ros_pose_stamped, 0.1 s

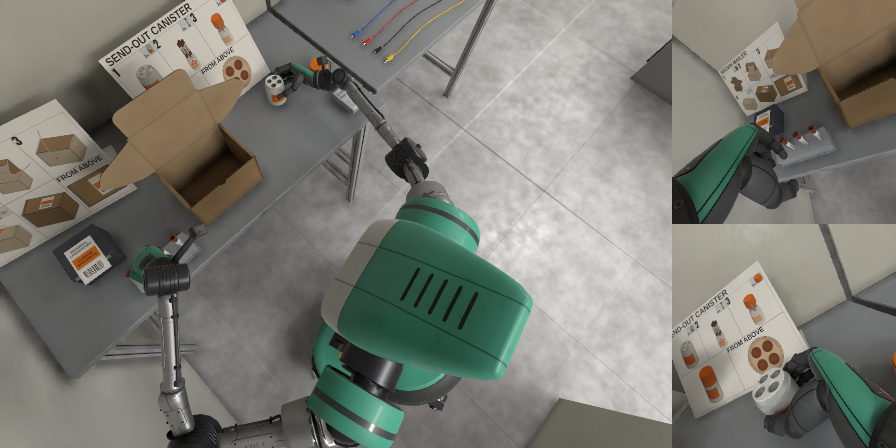R 710 -486 916, 54 77 -34, 82 -58 1, 55, tips 16 8 125, 20 78 125, 4 78 125, -13 75 121, -27 75 109. L 566 156 1048, 0 0 -100, -100 0 0, 19, tips 15 -23 124, 16 -71 125, 6 -43 75, -10 -40 67, -21 -39 59. Base. Camera 166 126 1846, 14 -30 -94, -87 -49 2
right_pose: {position: {x: 0.7098, y: -0.4860, z: 0.9158}, orientation: {x: -0.724, y: -0.379, z: -0.513, w: 0.262}}
right_gripper: {position: 0.0552}
right_thumb: {thumb_x: 0.0160, thumb_y: 0.0078, thumb_z: 0.1247}
right_index: {index_x: 0.0202, index_y: 0.0777, index_z: 0.1252}
right_middle: {middle_x: 0.0035, middle_y: 0.0783, middle_z: 0.1252}
right_ring: {ring_x: -0.0126, ring_y: 0.0752, ring_z: 0.1213}
right_little: {little_x: -0.0274, little_y: 0.0746, little_z: 0.1094}
left_pose: {position: {x: 0.5660, y: 0.1557, z: 1.0483}, orientation: {x: 0.707, y: -0.707, z: -0.002, w: 0.002}}
left_gripper: {position: 0.0192}
left_thumb: {thumb_x: 0.0152, thumb_y: -0.0228, thumb_z: 0.1241}
left_index: {index_x: 0.0156, index_y: -0.0706, index_z: 0.1251}
left_middle: {middle_x: 0.0064, middle_y: -0.0434, middle_z: 0.0747}
left_ring: {ring_x: -0.0099, ring_y: -0.0400, ring_z: 0.0665}
left_little: {little_x: -0.0211, little_y: -0.0392, little_z: 0.0594}
base: {forward: 0.0000, left: 0.0000, turn_left: 0.000}

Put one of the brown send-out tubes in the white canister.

right_pose: {position: {x: 0.7083, y: -0.4847, z: 0.9477}, orientation: {x: -0.722, y: -0.380, z: -0.515, w: 0.264}}
right_gripper: {position: 0.0408}
right_thumb: {thumb_x: 0.0165, thumb_y: 0.0439, thumb_z: 0.1176}
right_index: {index_x: 0.0200, index_y: 0.0562, index_z: 0.1204}
right_middle: {middle_x: 0.0040, middle_y: 0.0680, middle_z: 0.1231}
right_ring: {ring_x: -0.0119, ring_y: 0.0688, ring_z: 0.1199}
right_little: {little_x: -0.0273, little_y: 0.0745, little_z: 0.1094}
left_pose: {position: {x: 0.6243, y: 0.1856, z: 1.0360}, orientation: {x: 0.707, y: -0.707, z: 0.000, w: 0.000}}
left_gripper: {position: 0.0196}
left_thumb: {thumb_x: 0.0153, thumb_y: -0.0228, thumb_z: 0.1242}
left_index: {index_x: 0.0155, index_y: -0.0708, index_z: 0.1251}
left_middle: {middle_x: 0.0063, middle_y: -0.0434, middle_z: 0.0744}
left_ring: {ring_x: -0.0100, ring_y: -0.0405, ring_z: 0.0663}
left_little: {little_x: -0.0215, little_y: -0.0393, little_z: 0.0592}
